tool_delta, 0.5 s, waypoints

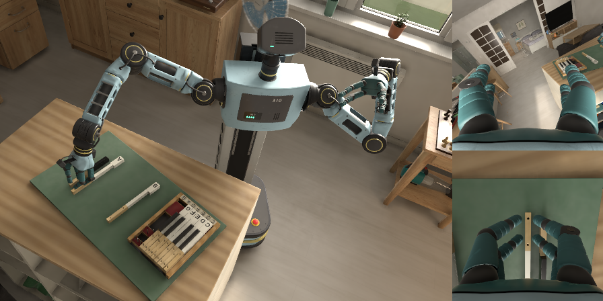R -397 1121 747, -23 93 -28, -77 0 63, 16, tips 19 -16 131, 19 16 131, -19 16 131, -19 -16 131. L 531 744 874, -60 8 -79, -70 42 58, 112, tips 19 66 131, 19 -66 131, -19 -66 131, -19 66 131. Base. Camera 1184, 9 76 64, 99 -12 0

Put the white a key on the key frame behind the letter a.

R490499526500500501499t500500500i500499500r500500500 L500500500500500500500 B500500500
